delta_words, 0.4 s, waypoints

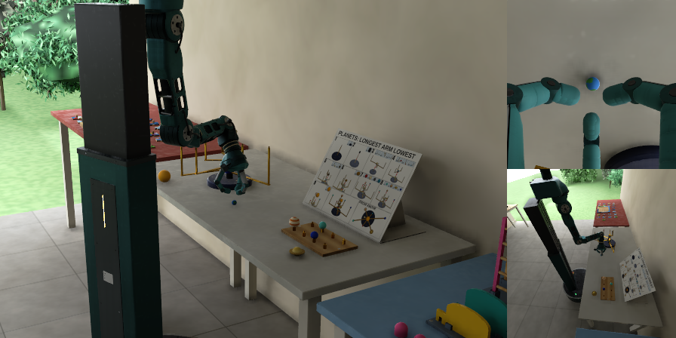R -65 726 2188, 0 100 0, -63 0 78, 27, tips 0 -22 137, 19 11 136, -19 11 136. Base. Camera 769, 0 28 96, 100 0 0

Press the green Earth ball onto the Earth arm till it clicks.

R left 2 down 39 near 1 tipaway 0 open 1t500500499i500500499m500500500
